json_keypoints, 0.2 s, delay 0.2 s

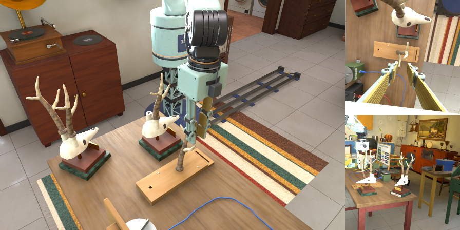R 927 -643 205, -1 -3 -100, 0 100 -3, 34. Camera 1366 -1094 746, -63 50 -60, 63 78 -1
{"arm": {"points": [927.6, -639.6, 324.8, 926.5, -670.3, 205.7, 926.5, -616.0, 204.1]}}

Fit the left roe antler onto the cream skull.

{"arm": {"points": [918.6, -654.7, 309.2, 919.5, -684.6, 189.9, 919.5, -630.3, 188.6]}}
